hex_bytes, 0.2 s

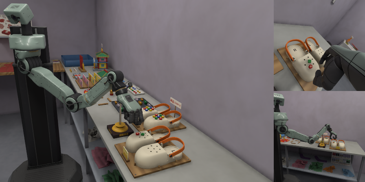R -2 523 985, 0 100 0, 69 0 -72, 13, tips 22 34 129, 24 80 131, 8 52 89, -13 48 79. Base. Camera 667, 1 33 95, 100 -4 0

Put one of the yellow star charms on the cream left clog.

8157F3803800800800E258008008008008008008008008008008008008008008B7
